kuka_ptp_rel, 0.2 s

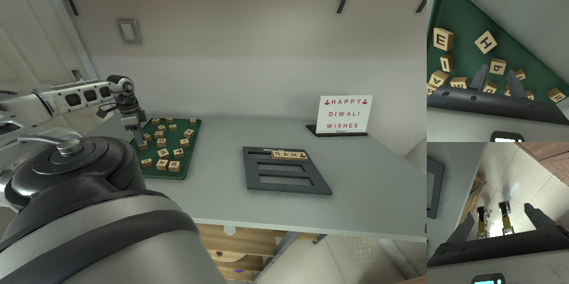R joints 103 36 -80 108 -74 103 -105, 387 -116 184, 0 0 -100, 0 -100 0, 110. L joints 85 124 -89 97 -88 87 134, 151 628 54, 0 0 -100, 33 94 0, 44. Torso joints 349. Base. Head 52 37. Camera 93 68 396, 49 63 -61, 79 -62 0

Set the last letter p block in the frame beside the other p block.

L: PTP_REL {A1 -0.08, A2 -0.19, A3 -2.10, A4 0.08, A5 -0.24, A6 -2.17, A7 0.19}
